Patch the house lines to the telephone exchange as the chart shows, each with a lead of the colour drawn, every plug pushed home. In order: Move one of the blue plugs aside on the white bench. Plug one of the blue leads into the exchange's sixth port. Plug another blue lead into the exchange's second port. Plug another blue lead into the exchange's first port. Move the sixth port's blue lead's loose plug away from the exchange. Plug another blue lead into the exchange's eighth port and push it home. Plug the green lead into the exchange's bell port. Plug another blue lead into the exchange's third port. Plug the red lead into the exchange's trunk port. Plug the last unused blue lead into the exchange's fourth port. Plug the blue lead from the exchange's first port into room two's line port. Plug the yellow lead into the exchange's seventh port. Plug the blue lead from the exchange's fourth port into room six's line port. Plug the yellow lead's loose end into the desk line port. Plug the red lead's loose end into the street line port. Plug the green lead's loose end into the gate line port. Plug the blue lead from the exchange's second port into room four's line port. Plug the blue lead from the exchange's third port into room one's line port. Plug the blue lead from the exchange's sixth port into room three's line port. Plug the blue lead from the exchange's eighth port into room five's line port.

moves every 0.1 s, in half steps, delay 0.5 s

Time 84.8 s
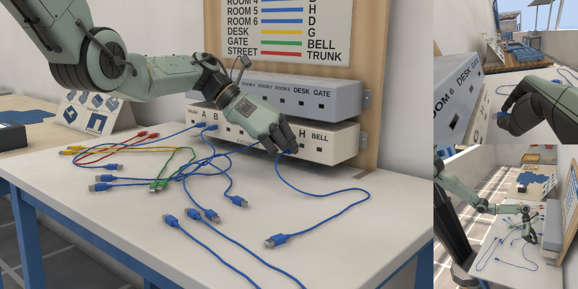C516 R539574498557576530542504409004t521540648i522571650m508554577r487552568e449518434

R500500496
hold
R502500498
hold
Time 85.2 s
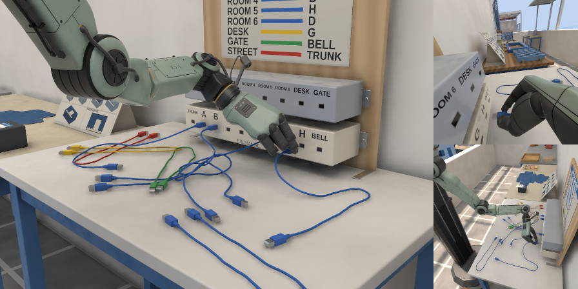C516 R539574499557576530542504409004t520539649i522571650m508554577r487552568e449521433

R500500502
R498500504
hold
hold
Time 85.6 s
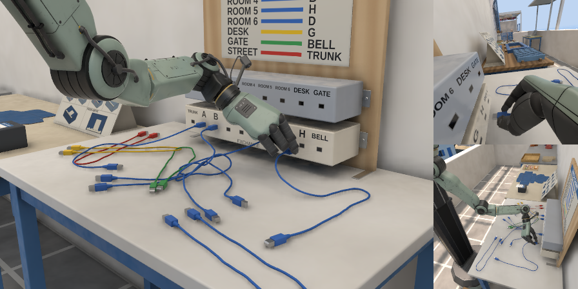C516 R539574498557576530542504409004t520539649i522571650m508554577r487552568e449521433

hold
R506498503500498500500
R512496505
R511496507500498500500
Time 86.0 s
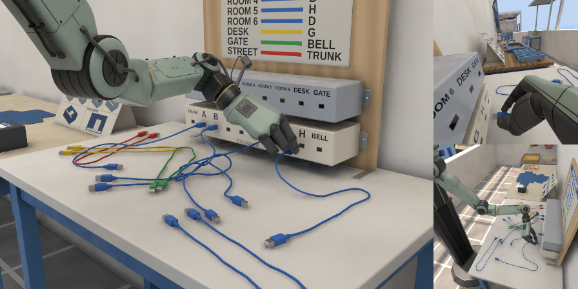C516 R539574498557576530542504409004t520539649i522571650m508554577r487552568e449521433

R509498509
R509500509
R509500509
R507500507
R507500507t501507498
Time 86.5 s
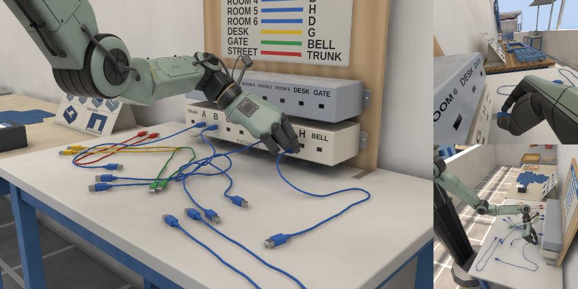C516 R541573499557576530543504410004t520539649i522571650m508554577r487552568e450520434

hold
Rt503508498i501492498
Rt503509498i501490497
Rt504511497i502489496m500500499
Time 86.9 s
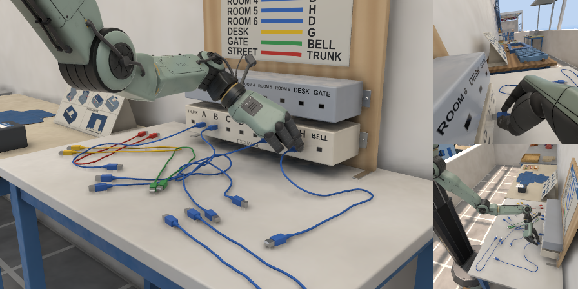C516 R543574501557576530543503410004t520540649i522570650m508554577r487552568e452518437

R502500500t504512496i502488495r500500499
Ri502489496
Rt504514496i502488496
Rt504515496i502487496
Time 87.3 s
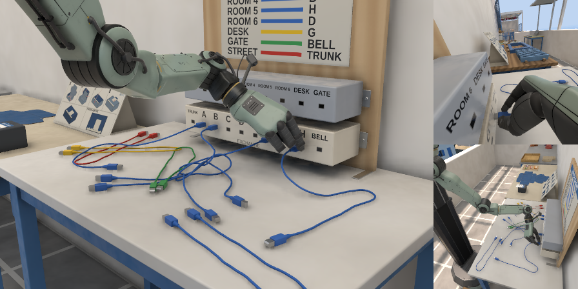C516 R543573502557576530543504410003t519540648i522570650m508554577r487552568e453517437

R502500502t505522492i503479492m500499501r500500501
R504500504500502500500t507534485i506468484
R503500506500504500500t507537483i507464482
R503502506500506500500t508537483i508464481
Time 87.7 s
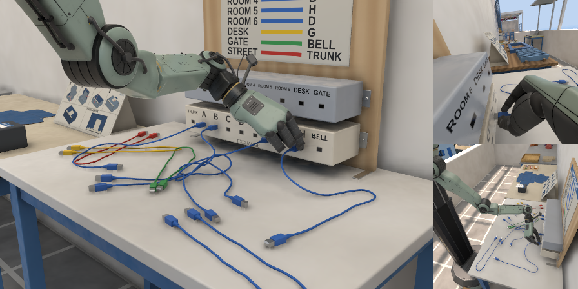C516 R543573502557576530543504410002t519540648i522569650m508554576r487552567e453517437

R505502509500506500500m500501499r500500499
R505500511500504500500
R507502511500504500500
R509502513
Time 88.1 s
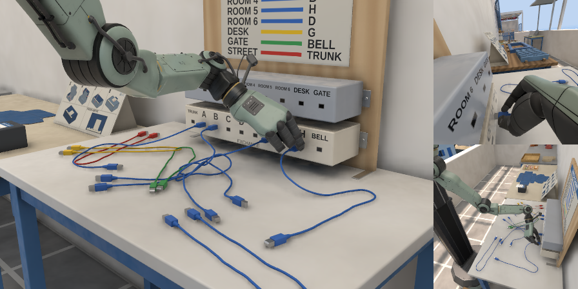C516 R543573502557576530543504410001t519542648i522569650m508553576r487552568e453516438

R512502515502504500500
R514504518502504500500
R516504522500502500500
R514506520500502500500t507535484i508462480
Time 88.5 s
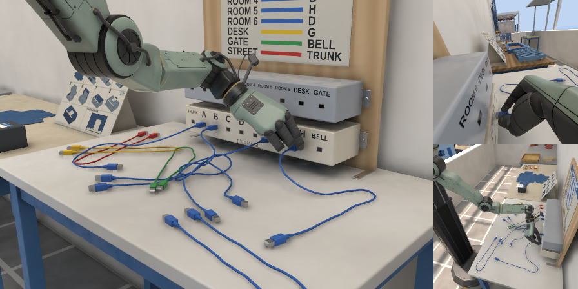C516 R544574503558577527539503408000t519542648i522569650m508554576r487552567e455512442

R510506515502500500500
R510504505502492500500
R506502497502488500500
R506502497
